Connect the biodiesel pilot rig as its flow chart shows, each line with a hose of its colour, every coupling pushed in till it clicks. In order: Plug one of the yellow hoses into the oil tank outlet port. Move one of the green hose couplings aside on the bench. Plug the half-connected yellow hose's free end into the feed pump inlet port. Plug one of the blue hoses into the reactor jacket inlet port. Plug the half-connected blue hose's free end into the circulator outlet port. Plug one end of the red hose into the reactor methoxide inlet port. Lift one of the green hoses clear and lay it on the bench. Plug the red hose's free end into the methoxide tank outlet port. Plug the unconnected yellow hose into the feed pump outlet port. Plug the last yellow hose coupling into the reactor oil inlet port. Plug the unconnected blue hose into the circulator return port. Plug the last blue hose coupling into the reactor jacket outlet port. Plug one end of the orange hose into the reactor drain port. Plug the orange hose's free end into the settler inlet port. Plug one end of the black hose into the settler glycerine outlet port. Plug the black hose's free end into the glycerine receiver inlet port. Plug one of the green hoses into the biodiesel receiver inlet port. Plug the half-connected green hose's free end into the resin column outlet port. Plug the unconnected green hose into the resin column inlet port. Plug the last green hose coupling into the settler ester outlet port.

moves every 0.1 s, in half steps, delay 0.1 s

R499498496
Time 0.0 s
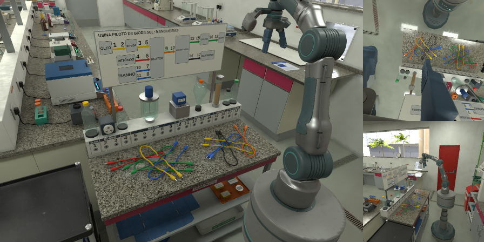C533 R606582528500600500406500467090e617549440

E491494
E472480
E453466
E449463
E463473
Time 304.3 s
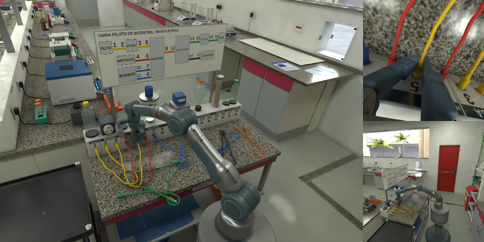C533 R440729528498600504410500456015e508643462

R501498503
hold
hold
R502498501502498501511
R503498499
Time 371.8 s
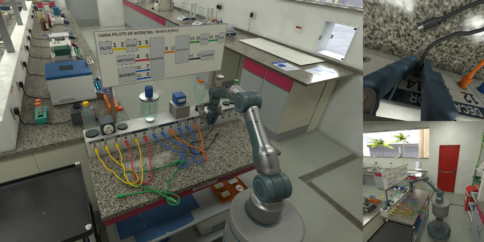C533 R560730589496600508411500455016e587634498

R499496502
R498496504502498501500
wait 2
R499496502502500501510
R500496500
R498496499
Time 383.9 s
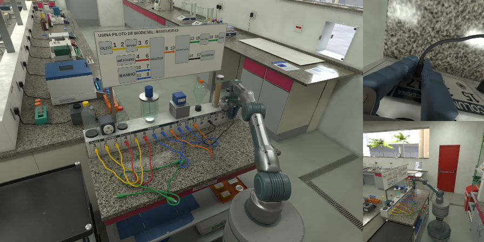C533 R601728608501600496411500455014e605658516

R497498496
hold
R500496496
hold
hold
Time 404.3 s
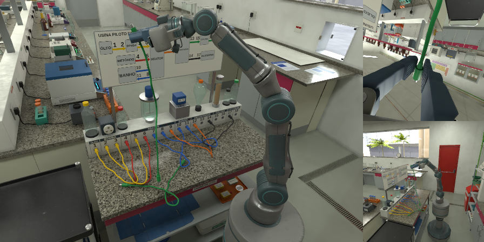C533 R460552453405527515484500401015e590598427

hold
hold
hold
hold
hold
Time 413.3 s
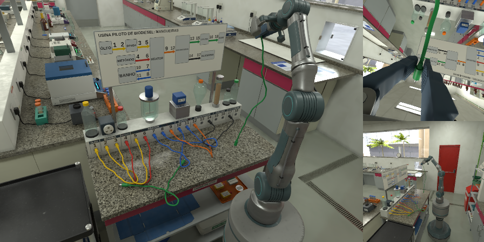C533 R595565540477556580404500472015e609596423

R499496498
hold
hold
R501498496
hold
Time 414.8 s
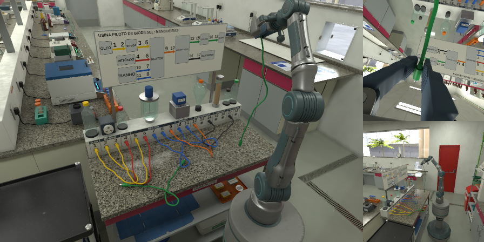C533 R594565540477556580404500472015e609596423

hold
hold
hold
hold
hold
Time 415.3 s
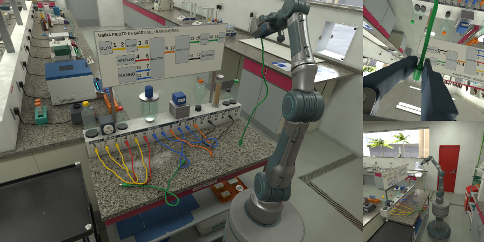C533 R594565540477556580404500472015e609596423

hold
hold
hold
hold
hold
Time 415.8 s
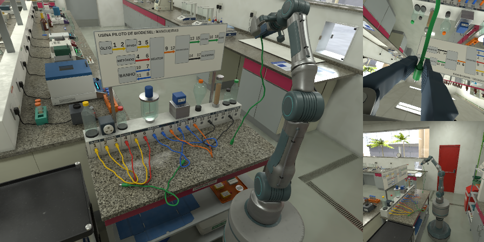C533 R594565540477556580404500472015e609596423

hold
hold
hold
hold
hold
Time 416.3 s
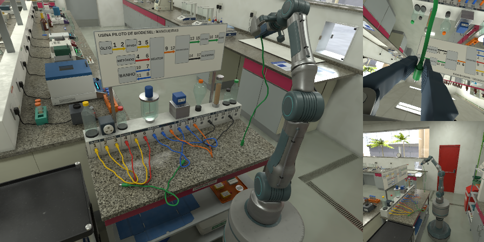C533 R594565540477556580404500472015e609596423

hold
hold
hold
hold
hold
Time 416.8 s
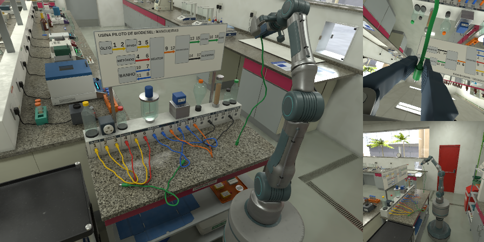C533 R594565540477556580404500472015e609596423

hold
hold
hold
hold
hold
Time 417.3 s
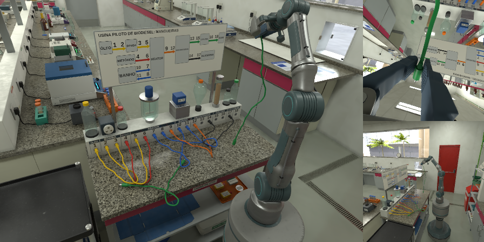C533 R594565540477556580404500472015e609596423

hold
hold
hold
hold
hold
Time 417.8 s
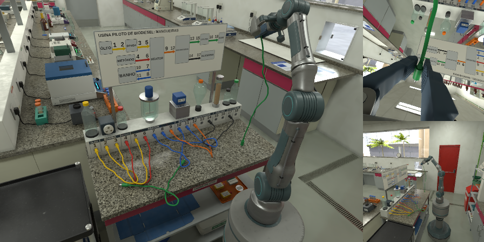C533 R594565540477556580404500472015e609596423

hold
hold
hold
hold
hold
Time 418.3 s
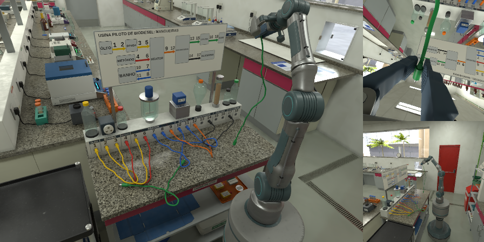C533 R594565540477556580404500472015e609596423

hold
hold
hold
hold
hold
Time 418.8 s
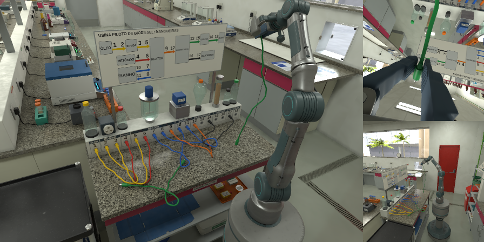C533 R594565540477556580404500472015e609596423

hold
hold
hold
hold
hold
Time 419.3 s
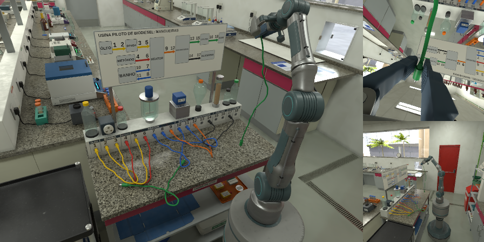C533 R594565540477556580404500472015e609596423

R502516507498500499500
R504538516
R505558526496500499500
R506568529494500498500
R509574534494500498500
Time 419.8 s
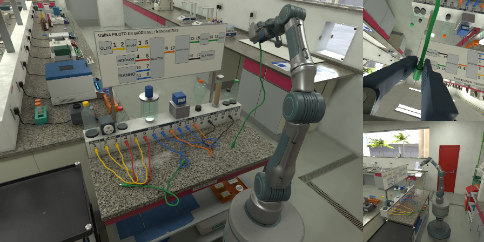C533 R595574545477557579404500472015e609596421

R511574534494500498500
R514574529494500498500
R520574525492500498500
R527576521492500498500
R533574516490500497500
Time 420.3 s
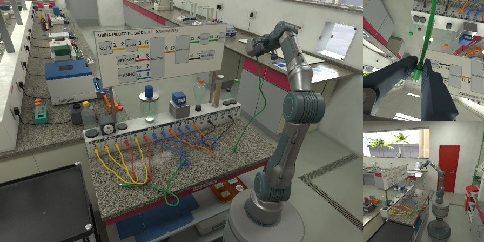C533 R598592553478561576404500472015e609596421

R540574512490500497500
R543576509488500497500
R552584509487498496500
R558590509485498495500
R560596508485498495500
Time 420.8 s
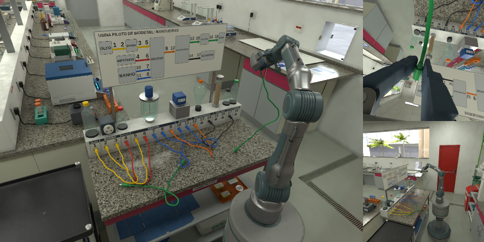C533 R610615557478570568404499471015e609596423

R558598508485498493500
R554598508483498493500
R551598512483498495500
R548600514481498494500
R544602514482498492500
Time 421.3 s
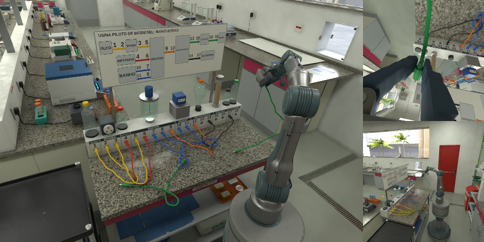C533 R624641561480579557405499468015e612597432

R540602513482498492500
R537604515482496492500
R536608519479496493500
R532614522477496492500
R523618530477496492500
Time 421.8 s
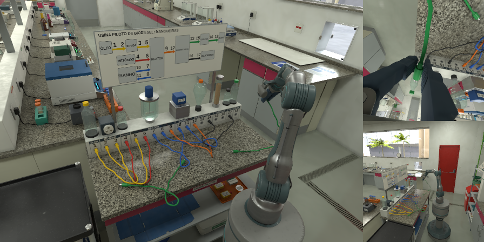C533 R635669566484589542406499465015e617600447

R512620537480494490500
R500616545482494491500
R485612552484494491500
R471606559486494492500
R459602565488494493500
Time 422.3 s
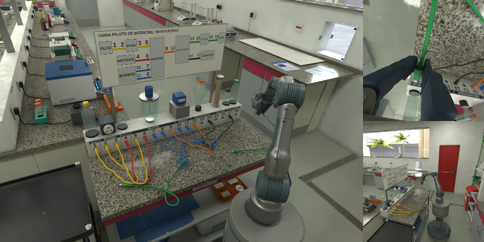C533 R636700578489596524408499461015e621610471

R454596569491494496500
R453592569491496496500
R455580567494496495500
R458566564497496496500
R464548556
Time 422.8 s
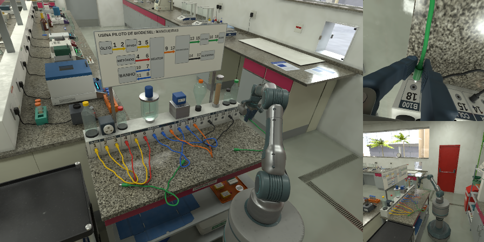C533 R625725597493599514410500456015e619628496

R471534548500500500500
R478520538
R485512526
R492502512
hold
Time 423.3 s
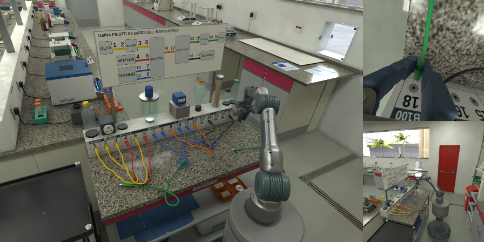C533 R619732607493599514410500456015e616642507

R499496497
hold
hold
R498496499496500498500
R496494500493500496500
R495492502489500495500
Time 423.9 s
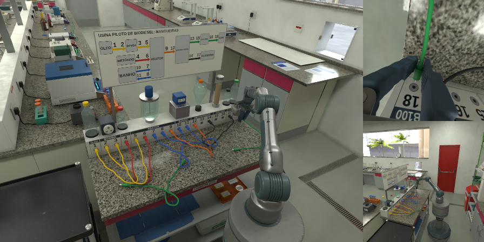C533 R619732607493599513410500456015e616643508

R495492502490502493500
R491494509
R487496518
R487496518
R490496515
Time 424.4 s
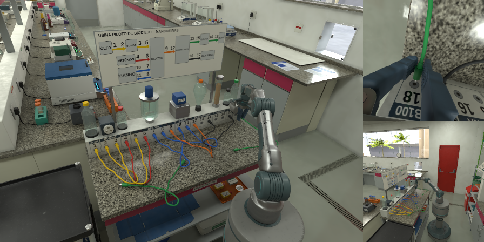C533 R617731610497600507410500457015e614650512

R492496512
R492498512
R491498513
R490498515
R490496515
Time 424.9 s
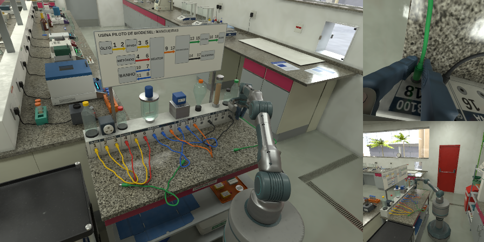C533 R615731613497600507410500457015e613656515

R490496515502500501500
R493496510
R496496503
R499494497
hold
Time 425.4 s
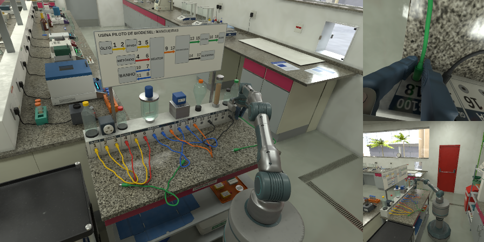C533 R615732615496600507410500457015e613658516

hold
R498494499500500500511
R497494496
hold
R496496494
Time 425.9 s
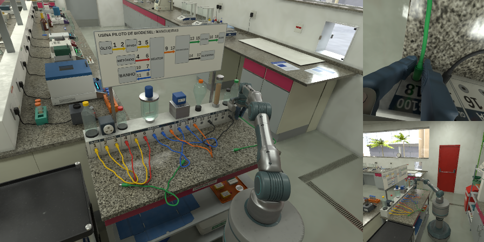C533 R615731615496600506410499457023e613658516

hold
hold
hold
R501480489
R501460480500496500500
